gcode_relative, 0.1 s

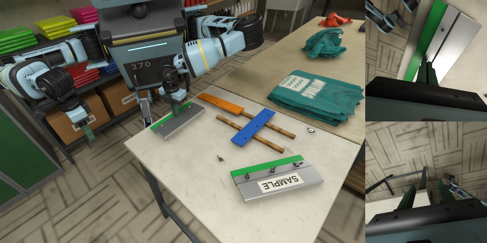R 471 -279 122, 1 0 -100, -86 -51 -1, 55. L 368 58 43, 0 0 -100, 74 67 0, 2. Base. Camera 1019 5 566, -74 9 -67, 21 97 -11

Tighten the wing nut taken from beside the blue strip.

T2 G91 G1 X0.0 Y0.0 Z0.0 A0.1 B0.1 C-11.0 S0.0
